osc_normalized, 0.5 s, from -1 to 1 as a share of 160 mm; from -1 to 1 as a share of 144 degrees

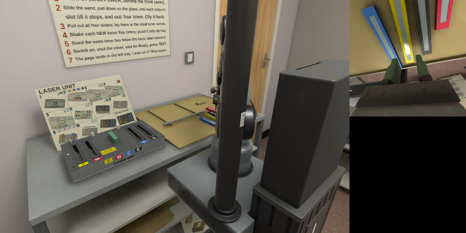R 356 -287 73, 0 1 -100, -8 -100 -1, 38. Base. Camera -308 491 495, 75 -52 -40, -59 -81 -4

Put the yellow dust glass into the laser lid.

[-0.003, -0.003, -0.074, 0.000, 0.000, 0.000, 0.20, 0.000, 0.000, 0.000]
